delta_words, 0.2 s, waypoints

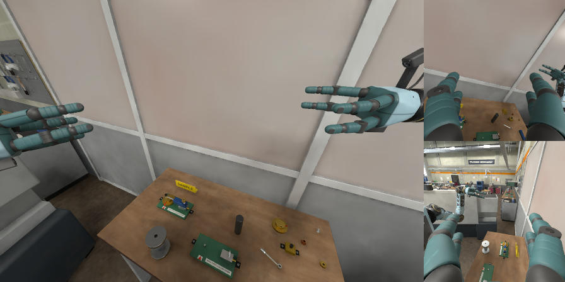R 224 85 285, -98 7 20, 20 -4 98, 112, tips 19 -66 131, 19 66 131, -19 66 131, -19 -66 131. L -279 117 267, 63 7 78, 73 -41 -55, 112, tips 19 66 131, 19 -66 131, -19 -66 131, -19 66 131. Base. Camera 736, 0 51 86, 100 0 0

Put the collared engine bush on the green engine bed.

R left 1 up 1 near 2 tipaway 0 L left 1 up 1 near 2 tipaway 0 B520502517
